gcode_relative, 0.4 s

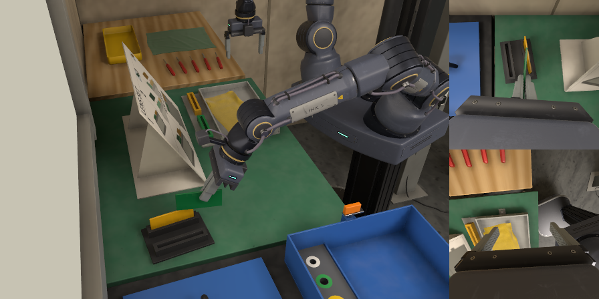R 226 -380 142, 0 0 -100, -94 34 0, 110. L 731 113 110, 46 -23 -86, -45 -89 0, 3. Base. Camera 1109 719 783, -46 -65 -61, -81 59 -1

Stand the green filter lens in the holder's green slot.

T2 G91 G1 X-81.2 Y-23.2 Z1.6 A-0.1 B-0.8 C-16.7 S0.0
